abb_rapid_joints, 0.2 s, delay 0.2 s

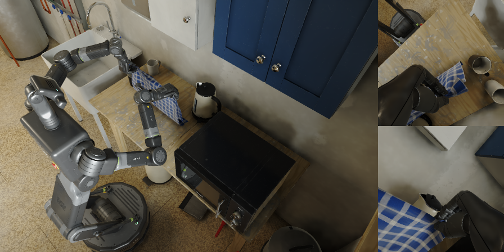R joints 51 15 -40 107 -7 -93 46, 586 -116 1144, 50 -10 -86, 84 -17 51, 0, tips 15 39 125, 22 50 125, 4 49 126, -13 47 121, -27 49 109. L joints 91 39 -75 85 79 -95 -136, 585 236 1143, 78 0 -62, 62 0 78, 0, tips 15 -36 125, 21 -50 125, 6 -49 126, -13 -47 121, -28 -49 109. Torso joints 379. Camera -132 -910 2261, 44 42 -80, 68 -73 0
T_ROB_R: MoveAbsJ [51.0,14.7,-39.5,107.5,-7.3,-92.5,46.1], vmax, fine, tool0;
T_ROB_R: g_MoveTo 0.0;
T_ROB_R: Set_thumb [14.7,38.5,125.1];
T_ROB_R: Set_index [22.4,49.6,125.4];
T_ROB_R: Set_middle [4.0,49.3,125.8];
T_ROB_R: Set_ring [-12.5,46.8,121.1];
T_ROB_R: Set_little [-27.3,49.1,109.1];
T_ROB_L: MoveAbsJ [90.7,39.1,-75.0,84.9,78.6,-94.9,-136.4], vmax, fine, tool0;
T_ROB_L: g_MoveTo 0.0;
T_ROB_L: Set_thumb [15.5,-36.2,125.3];
T_ROB_L: Set_index [21.5,-49.6,125.5];
T_ROB_L: Set_middle [5.9,-49.4,126.3];
T_ROB_L: Set_ring [-12.6,-46.9,121.3];
T_ROB_L: Set_little [-27.9,-49.3,109.2];
Set_torso [378.9];

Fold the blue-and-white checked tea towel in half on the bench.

T_ROB_R: MoveAbsJ [40.4,19.6,-44.3,119.1,-15.2,-91.5,51.7], vmax, fine, tool0;
T_ROB_R: Set_thumb [17.3,59.5,116.9];
T_ROB_R: Set_index [19.8,37.4,120.4];
T_ROB_R: Set_middle [4.6,43.7,122.9];
T_ROB_R: Set_ring [-12.5,46.7,121.1];
T_ROB_R: Set_little [-28.0,49.3,109.0];
T_ROB_L: MoveAbsJ [85.4,45.0,-75.4,97.3,79.2,-94.3,-129.7], vmax, fine, tool0;
T_ROB_L: Set_thumb [19.6,-76.8,104.0];
T_ROB_L: Set_index [18.3,-27.6,114.4];
T_ROB_L: Set_middle [4.9,-36.9,119.3];
T_ROB_L: Set_ring [-12.6,-47.4,121.1];
